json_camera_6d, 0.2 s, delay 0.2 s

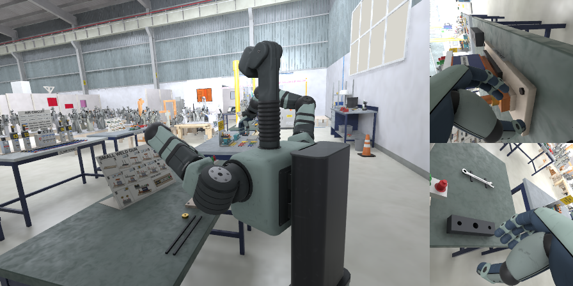R 170 -54 1295, 6 98 20, -50 -14 85, 40, tips 12 13 104, 18 66 105, 4 66 105, -10 67 102. L -57 271 1052, -49 74 47, -44 25 -86, 41, tips 12 -13 104, 20 -66 105, 5 -66 105, -8 -34 55. Base. Camera 518, -6 -98 -19
{"right": {"position": [0.170, -0.054, 1.295], "rotation": [-0.863, 0.153, -0.482, -0.502, -0.143, 0.853], "gripper": 0.040, "thumb": [0.012, 0.013, 0.104], "index": [0.018, 0.066, 0.105], "middle": [0.004, 0.066, 0.105], "ring": [-0.010, 0.067, 0.102]}, "left": {"position": [-0.057, 0.271, 1.052], "rotation": [0.752, 0.627, -0.203, -0.444, 0.254, -0.859], "gripper": 0.041, "thumb": [0.012, -0.013, 0.104], "index": [0.020, -0.066, 0.105], "middle": [0.005, -0.066, 0.105], "ring": [-0.008, -0.034, 0.055]}, "base": [0.000, 0.000, 0.000]}

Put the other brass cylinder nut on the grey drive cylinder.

{"right": {"position": [0.170, -0.054, 1.295], "rotation": [-0.863, 0.154, -0.481, -0.502, -0.143, 0.853], "gripper": 0.041, "thumb": [0.013, 0.014, 0.104], "index": [0.017, 0.066, 0.105], "middle": [0.004, 0.066, 0.105], "ring": [-0.010, 0.066, 0.102]}, "left": {"position": [-0.066, 0.282, 1.026], "rotation": [0.901, 0.399, -0.168, -0.288, 0.261, -0.922], "gripper": 0.041, "thumb": [0.012, -0.013, 0.104], "index": [0.020, -0.067, 0.105], "middle": [0.006, -0.066, 0.105], "ring": [-0.008, -0.034, 0.055]}, "base": [0.000, 0.000, 0.000]}
